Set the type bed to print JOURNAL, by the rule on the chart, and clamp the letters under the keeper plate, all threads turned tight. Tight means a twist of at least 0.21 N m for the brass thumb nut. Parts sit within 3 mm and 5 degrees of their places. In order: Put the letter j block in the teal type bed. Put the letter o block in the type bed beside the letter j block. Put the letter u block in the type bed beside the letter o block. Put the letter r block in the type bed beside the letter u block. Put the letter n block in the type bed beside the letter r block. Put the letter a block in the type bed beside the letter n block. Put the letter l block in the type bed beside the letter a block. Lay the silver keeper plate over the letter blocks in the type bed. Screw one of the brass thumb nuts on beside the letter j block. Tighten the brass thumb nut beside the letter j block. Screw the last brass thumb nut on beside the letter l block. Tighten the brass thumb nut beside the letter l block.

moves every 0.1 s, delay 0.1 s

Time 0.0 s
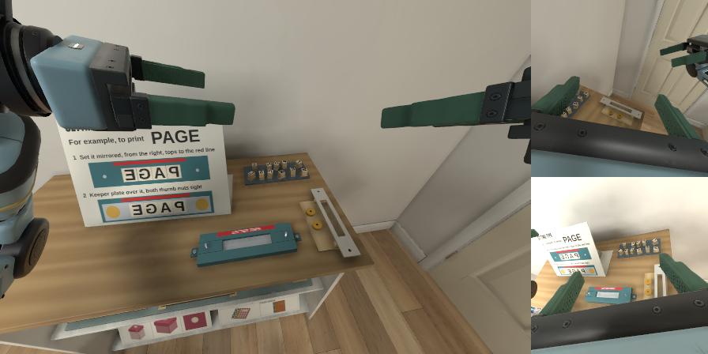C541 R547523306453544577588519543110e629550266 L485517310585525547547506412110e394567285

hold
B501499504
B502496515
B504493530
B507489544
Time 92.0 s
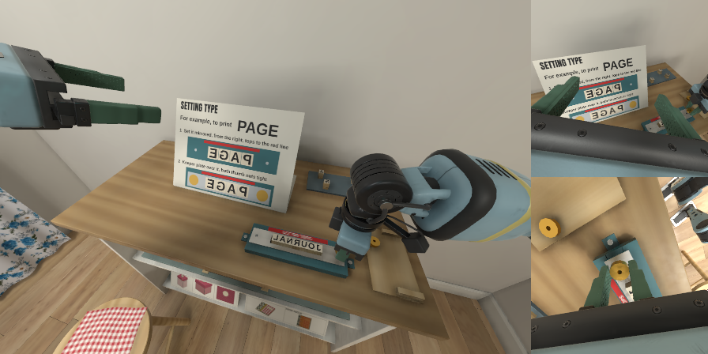C541 R544602302501600499452500413027e617551279 L452522321558537573573516434110e375563269

R500500499
hold
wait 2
R500501501
R500503501500499501500
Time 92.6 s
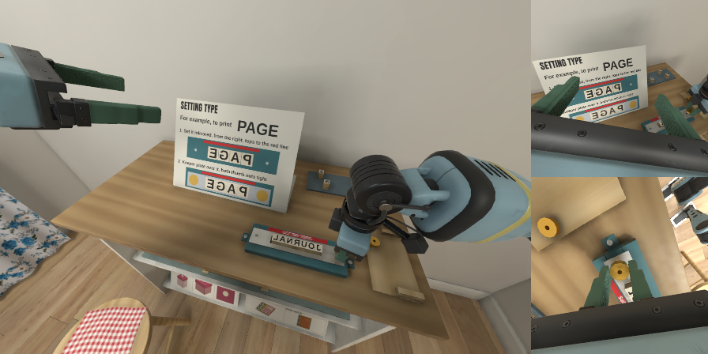C541 R544602301501600499452500412027e616551279 L452522321558536573573516434110e375563269

R500504500
R501505500
R500506500
R500506500
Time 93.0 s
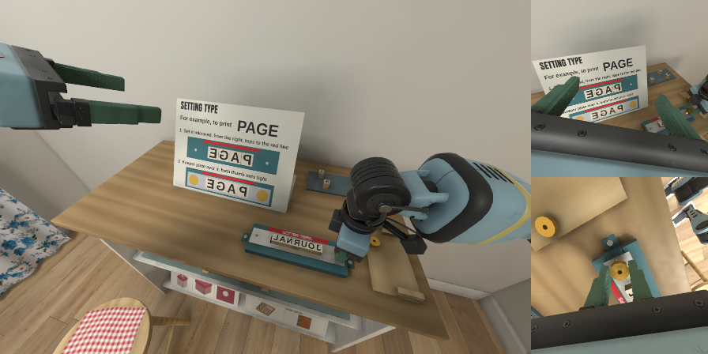C541 R545604302501600499453500412027e617552279 L452522321558536573573516434110e375563269

R500505500
R500499500
hold
hold
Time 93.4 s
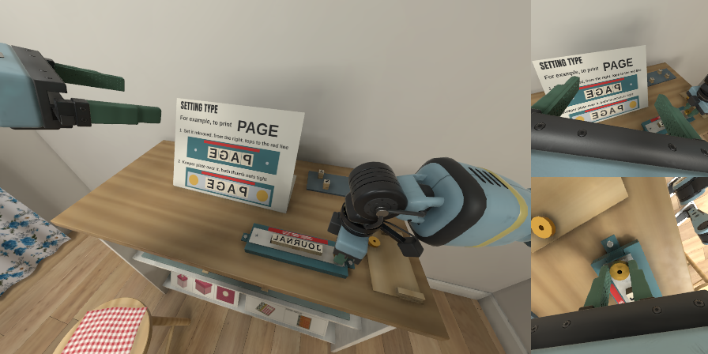C541 R545606302501600499452500412027e617553278 L452522321558537573573516434110e375563269

hold
hold
hold
hold
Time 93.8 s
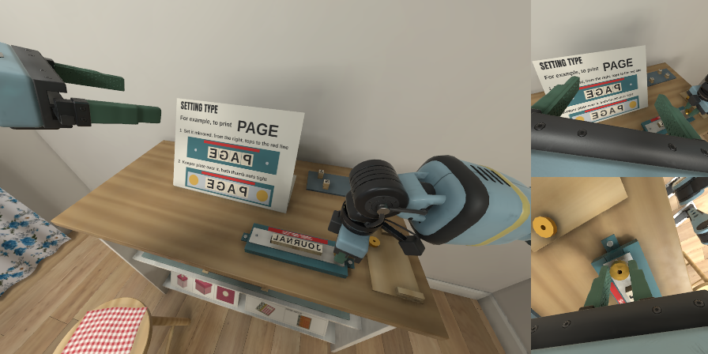C541 R545604302501600499452500412027e617553279 L453522321558536573573516434110e375563269

R500501500
R500502500
R500503500
R500503500
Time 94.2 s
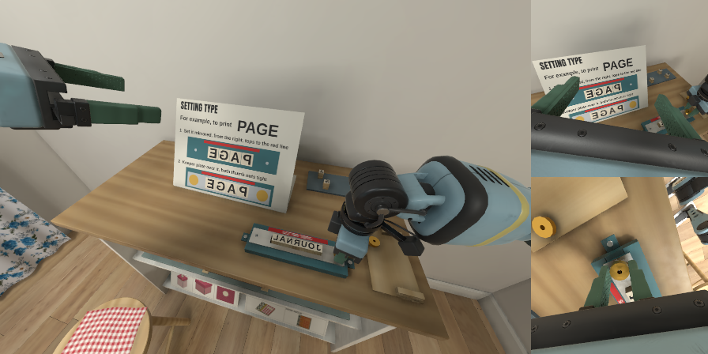C541 R545605302501600499452500412027e617553279 L453522321558536573573516434110e375563269

R500502499
R500502499
R500503499
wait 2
R500502499
hold
R500502500
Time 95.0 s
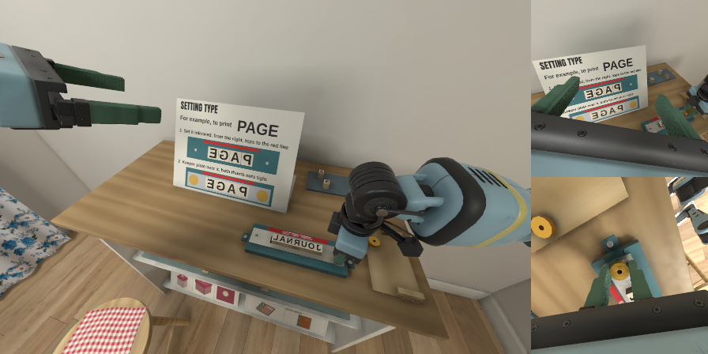C541 R545606302501600499452500412027e617553279 L452522321558536573573516434110e375563270

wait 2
R500503500
R500503499
hold
R499502500
R500502501
hold
R501503500
hold
R501502500
hold
R501502499
R501503498
R500503498500500500500
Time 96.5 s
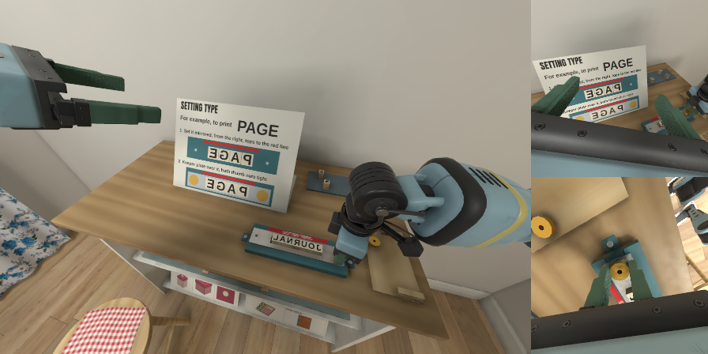C541 R545606302500600500452500412027e617553279 L453522321558536573573516434110e375563269

hold
R499502498
R498502498
R498503499
hold
R497502500
hold
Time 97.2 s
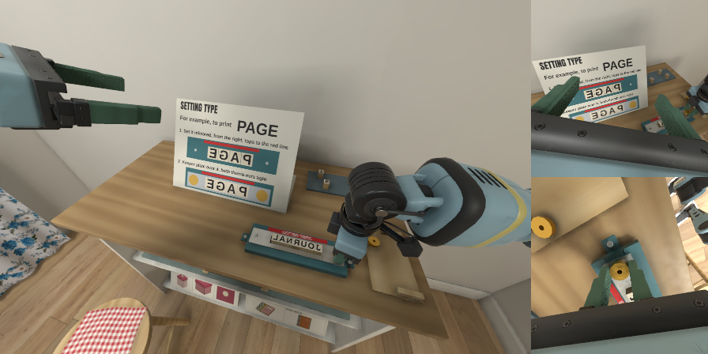C541 R544606302501600500452500412027e617554279 L452522321558536573573516434110e375563270

R498503501
R498502502
R499502502
R500502501
R501502501
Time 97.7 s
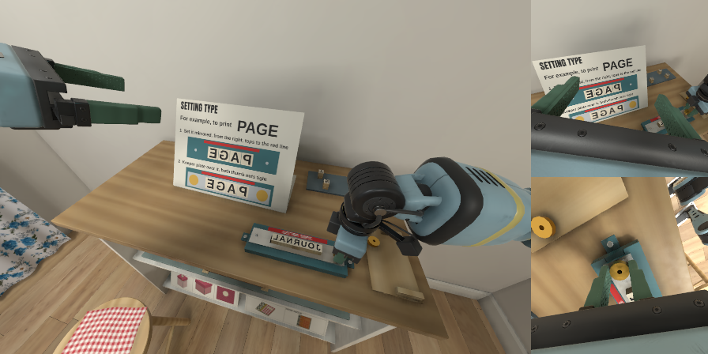C541 R545606302501600499452500412027e616554279 L452522321558536573573516434110e375563270

R502502500
hold
hold
R502503500
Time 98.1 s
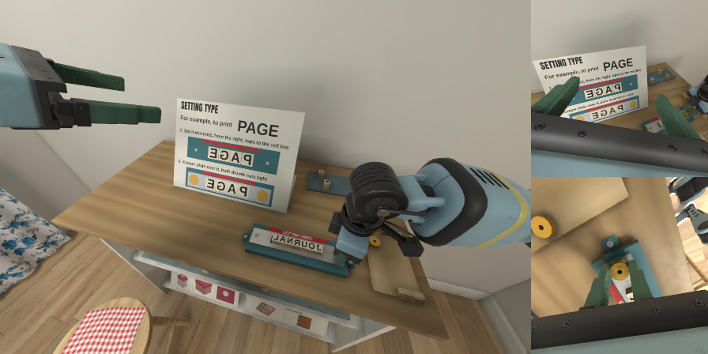C541 R545606302500600500453500412027e617554279 L453522321558536573573516434110e375563270

R503503500
R504503500
R505503500
R505503499500501499500
R505503498
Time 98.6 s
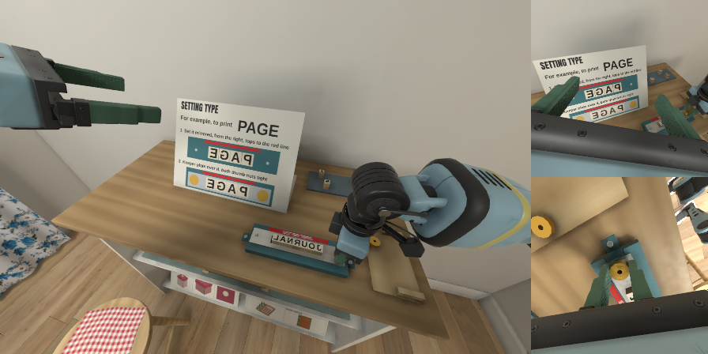C541 R545606302499600500453500412027e618554278 L453522321558536573573516434110e375563270

R503503498499500499500
R501503498499500500500
hold
R500502499
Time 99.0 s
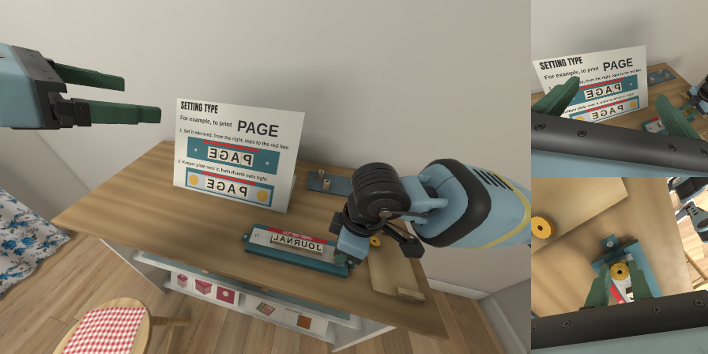C541 R545606302499600500452500412027e618554278 L452522321558536573573516434110e375563269

R499500499
R499500500
hold
R498501500
R498502500
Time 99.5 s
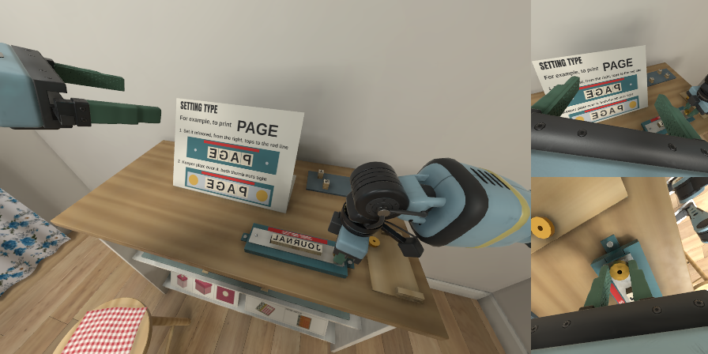C541 R544606302499600500452499412027e617554278 L452522321558537573573516434110e375563270

R498503500
R499503500
hold
R499503499
R498502498
hold
R499502497
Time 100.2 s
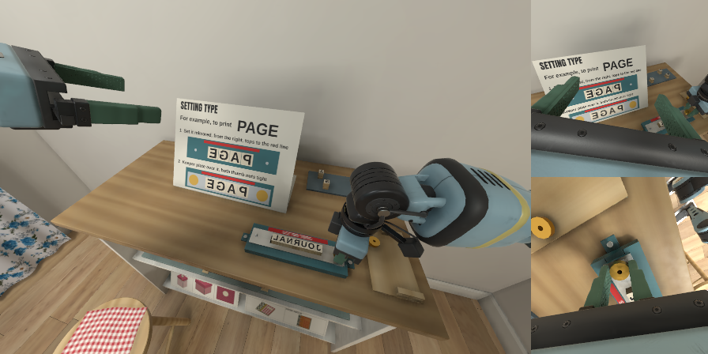C541 R544606302499600500452499412027e617554278 L452522321558537573573516434110e375563269

R498502496
R497502495
R496503494
R497503496499499501500
